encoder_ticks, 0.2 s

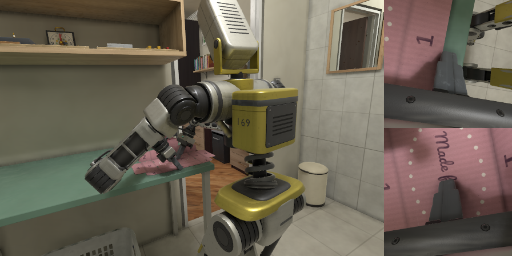R joints 47 22 -58 96 -116 75 -26, 442 19 17, 7 51 -86, 99 -12 1, 0. L joints 29 42 -46 119 -103 82 -40, 318 81 16, -15 -53 -83, -99 13 9, 0. Torso joints 392. Base. Camera -424 482 372, 82 -53 -20, -55 -83 -5
2579,2296,1391,3135,723,2904,1751,0,2378,2529,1528,3402,877,2985,1595,0,392,0,0,2048

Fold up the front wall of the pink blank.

2572,2290,1381,3116,717,2899,1745,0,2388,2525,1530,3400,880,2990,1600,0,391,0,0,2048
